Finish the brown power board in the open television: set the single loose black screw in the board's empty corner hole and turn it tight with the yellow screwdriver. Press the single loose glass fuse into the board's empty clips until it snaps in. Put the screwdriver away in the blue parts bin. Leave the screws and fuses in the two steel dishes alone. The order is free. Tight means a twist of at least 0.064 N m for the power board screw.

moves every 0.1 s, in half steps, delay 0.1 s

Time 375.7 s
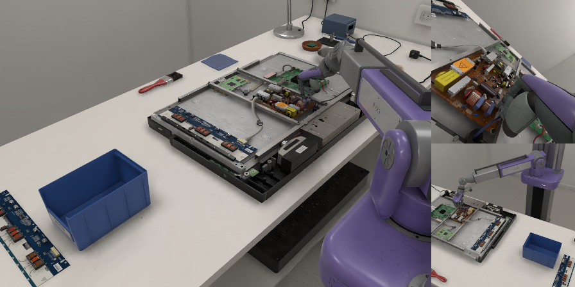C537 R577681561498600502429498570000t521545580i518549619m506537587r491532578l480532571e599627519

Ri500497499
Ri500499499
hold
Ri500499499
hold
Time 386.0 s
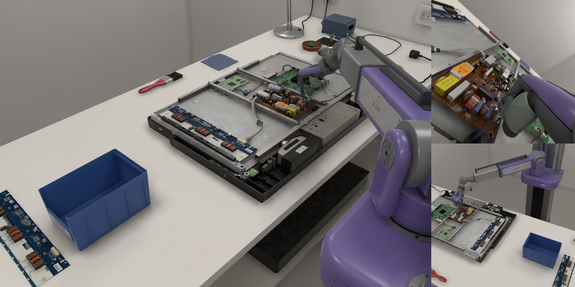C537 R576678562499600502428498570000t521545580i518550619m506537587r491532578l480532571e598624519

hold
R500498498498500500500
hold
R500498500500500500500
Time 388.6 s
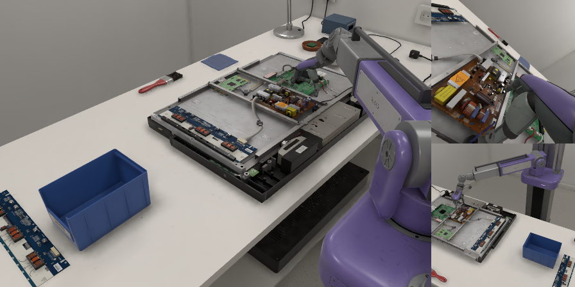C537 R575672561502600498431503573060t515494623i516601619m506537587r491532578l481532571e595618519

Rt500499499i500498500
Rt500505500i500494502
Rt500509500i500491502
Rt500511500
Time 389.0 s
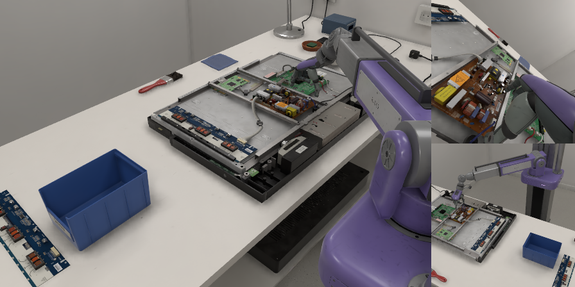C537 R575672561502600498431503573054t515497622i516595621m506537587r491532578l481532571e595618519

Rt500511500i500493502
Rt500511500
Rt500511500i500495501
Ri499493501
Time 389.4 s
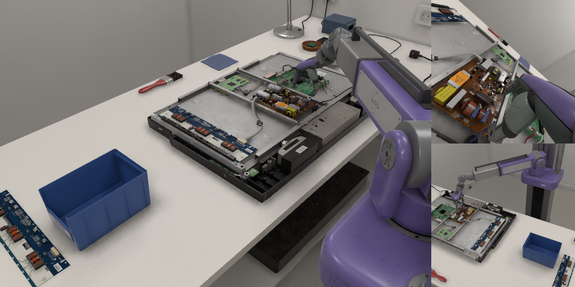C537 R575672561502600498431503573038t515510622i516589622m506537587r491532578l481532571e595618520

Rt500506500i499491501
Rt500504500i500490501
Rt500504500i500489500
Rt500504500i500491500
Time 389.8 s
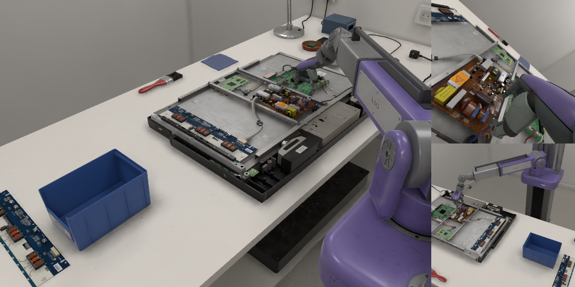C537 R575672561502600498431503573027t515515622i515579623m506537587r491532578l481532571e595618519

Rt500505500i500493500
Rt500506500i500493500
Rt500507500i500492500
Rt500507500i501490499
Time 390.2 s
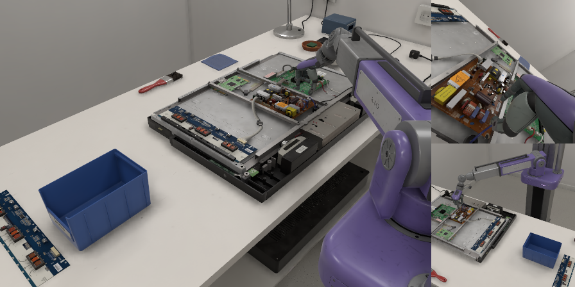C537 R575672561502600498431503573016t515522622i515569623m506537587r491532578l481532571e595618519

Rt500508500
Rt500509500
Rt500511500i500496500
Rt500505500
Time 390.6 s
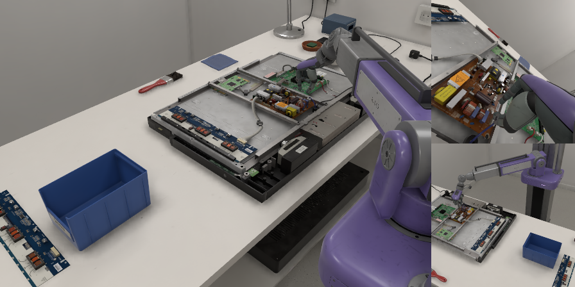C537 R575672561502600498431503573000t515533622i516561622m506537587r491532578l481532571e595618520

Rt500505499i500496499
Rt500502499i500498500
Rt501506498i501495499m500498497r501499497l501500498
Rt500501500i500499500m500499500r501500500l501500500
Rt500502500i500499500r500500499
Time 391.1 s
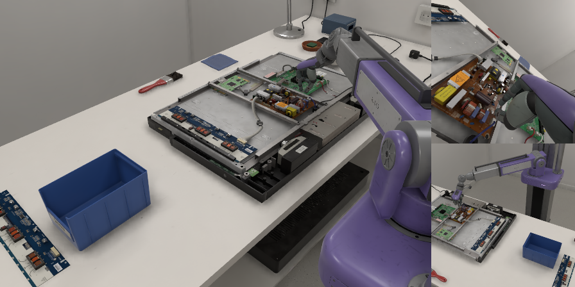C537 R575672561502600498431503573000t516538621i517557621m506536586r491531577l481532570e595618520

Rt499499501i499502500m500501501r500500501
Ri500501500
hold
hold
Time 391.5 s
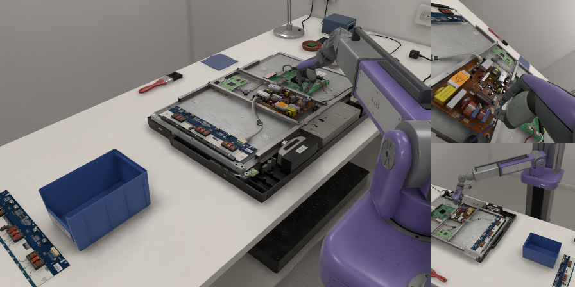C537 R575672561502600498431503573000t515537622i517558621m506537587r492531578l482532570e595618519

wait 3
R500504498500500498500t500502500i499508501
R500508498i499506501
R500514498i499505501
R502518500i499503501
R502516500i500502500
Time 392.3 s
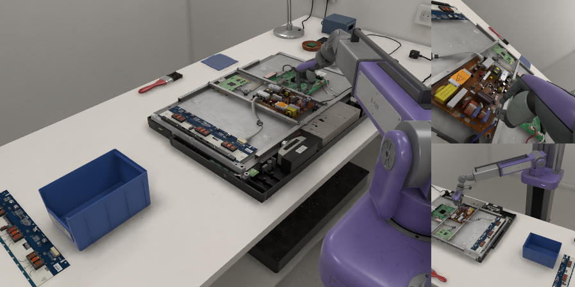C537 R575675561503600497431504573000t515539622i515564622m506537587r492531578l482532570e595621520

R502510500i500499500
R500504498
Ri500499500
Ri500498500
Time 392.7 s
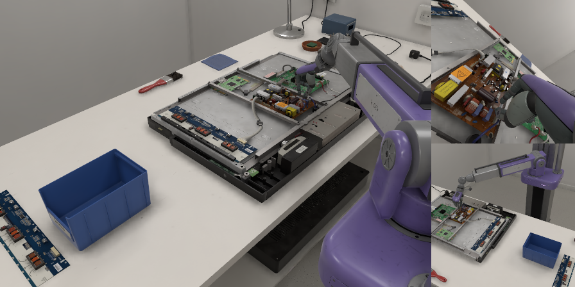C537 R575677561503600497431504573000t515539622i515564622m506537587r492531578l482532570e595622520

Ri501496499
Ri501495499
hold
Ri499504501
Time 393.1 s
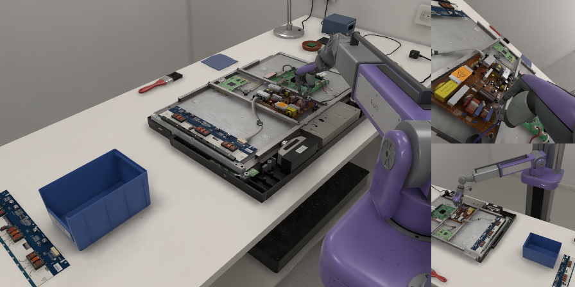C537 R575677561503600497431504573000t515539622i516560622m506537587r492531578l482532570e595622520

hold
Ri499503501
Ri500498500
Ri501496499
Ri501495499
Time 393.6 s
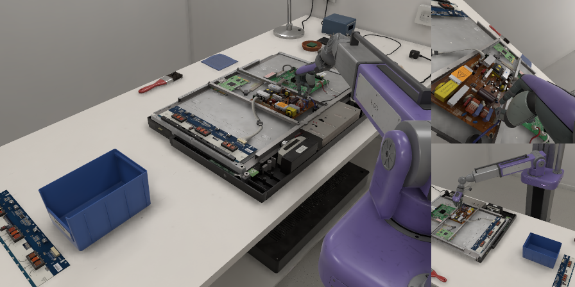C537 R575677561503600497431504573000t515539622i516560622m506537587r492531578l482532570e595622520

hold
Ri499504501
hold
Ri499504501
Ri500497500
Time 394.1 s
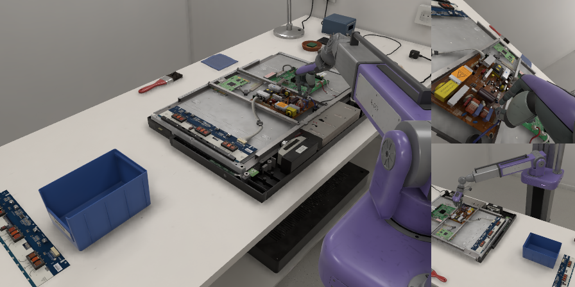C537 R575677561503600497431504573000t515539622i516563622m506537587r492531578l482532570e595622520

hold
Ri501495499
Rt500502500i500498500
Rt501506498i501495499m500499497r500499497l501500498
R502500498t499500500i500499500m500499500r499500500l500501500
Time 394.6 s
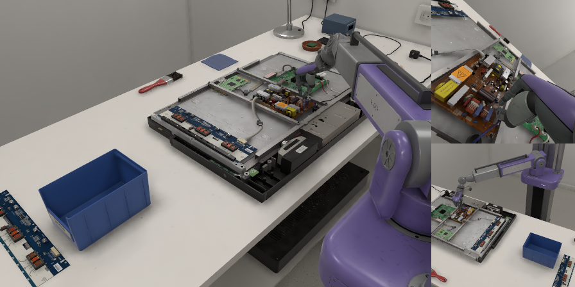C537 R575677561503600497432504573000t515539622i516558621m506537587r492531578l482532570e595622520

R502502498500498500500t500503499i500498500r500500499
R502502498t500498500i500501500m500500501r500500501
R502502500t500499500l501500501
R502502500
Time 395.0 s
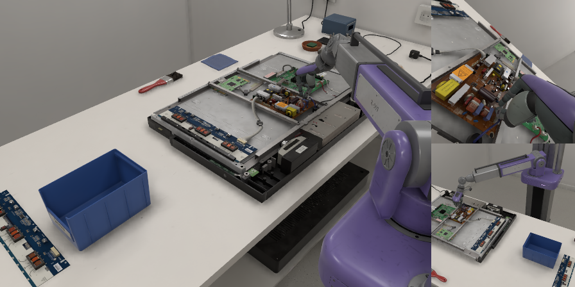C537 R575677561503600497431504572000t515539622i517556621m506536586r492531578l481533570e595623520

hold
hold
R500498498
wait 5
R500500498502504500500
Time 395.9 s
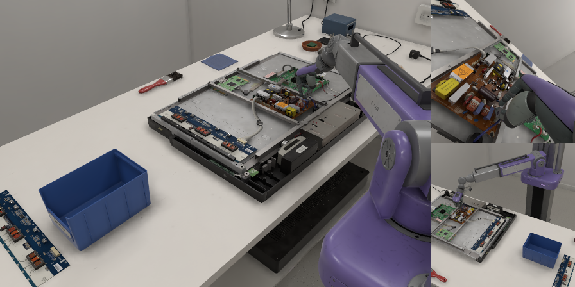C537 R576678561503600497431504572000t515539622i517557621m506537587r492531578l482532570e596623520

R500504498502508500500
R500504498500508500500
R500504500500506500500
R500504498
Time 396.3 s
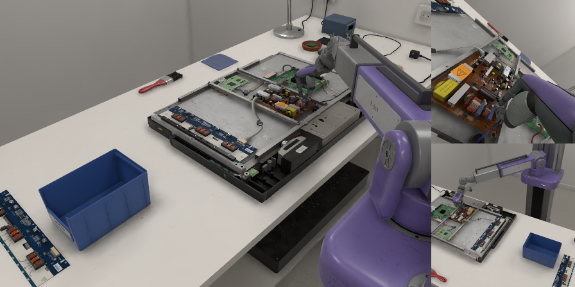C537 R576679561503600498435503576000t515539622i517557621m506537587r492531578l482532570e595624519

R500504498
R500504498
R500504498
hold
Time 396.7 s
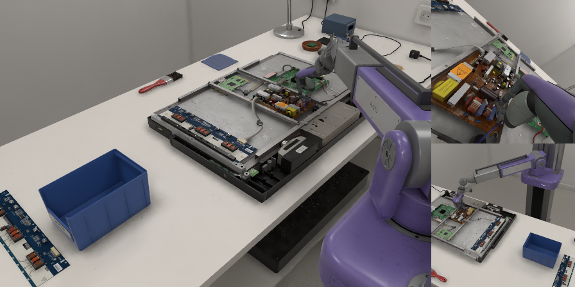C537 R575680561503600498435503576000t515539622i517557621m506537587r492531578l482532570e595625518

R500500500
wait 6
R500500498
hold
hold
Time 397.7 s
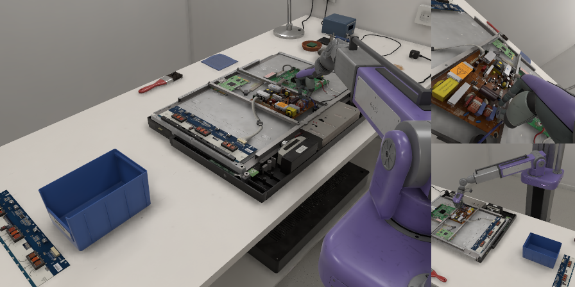C537 R575680561503600498435503576000t515539622i517557621m506537587r492531578l482532570e594625518

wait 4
R500500498
hold
R500500498
R500502498
hold
R500502498
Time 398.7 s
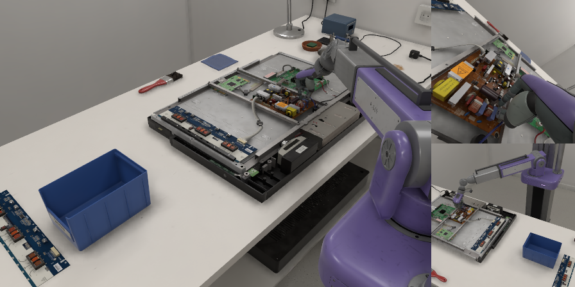C537 R575681561503600498435503576000t515539622i517557621m506537587r492531578l482532570e594626518

Rt500501500
R500498498
hold
hold
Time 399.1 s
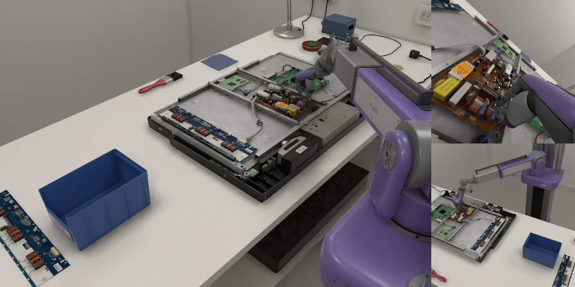C537 R575681561503600498435503576000t515539622i517557621m506537587r492531578l482532570e594626518

hold
hold
hold
R502496500
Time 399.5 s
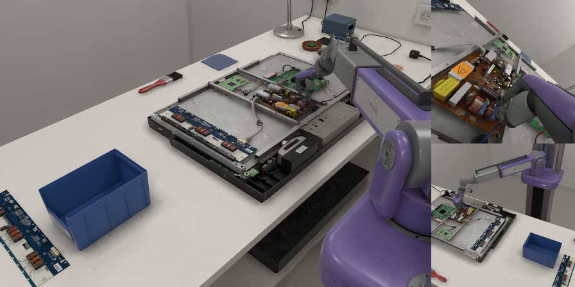C537 R575681561503600498435503576000t515539622i517557621m506537587r492531578l482532570e594626518

R502494500500502500500
R500496500500508500500
R500498500500514500500
hold
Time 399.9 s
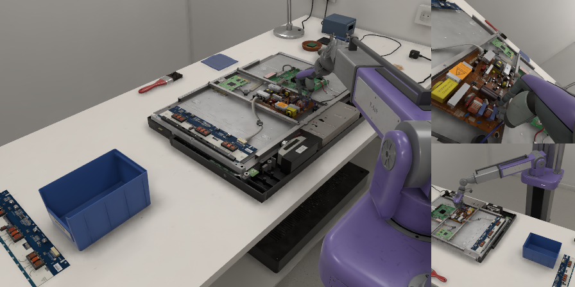C537 R575681561502600498439503579000t515539622i517557621m506537587r492531578l482532570e594625518

hold
R500500498
hold
R500500498
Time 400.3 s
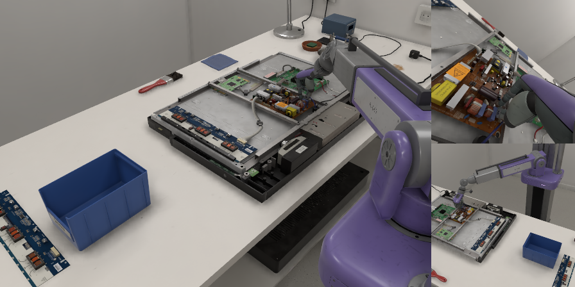C537 R575681561502600497440503580000t515539622i517557621m506537587r492531578l482532570e594626517

hold
hold
hold
R500500498
hold
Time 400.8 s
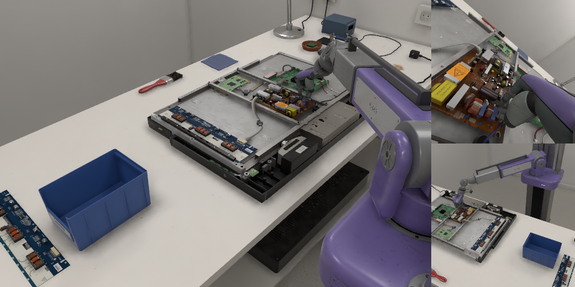C537 R575681561502600497440503580000t515539622i517557621m506537587r492531578l482532570e594626517

Rt501500500
R500500500
hold
hold
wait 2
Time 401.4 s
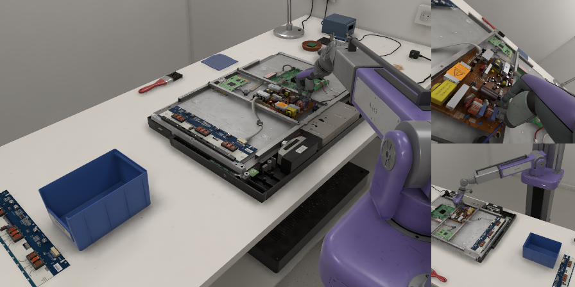C537 R575681561502600497440504580000t515539622i517557621m506537587r492531578l482532570e594626517

hold
R500490498
R502480498502500502500
R504468499505492505500
R506464501508482507500t500501500
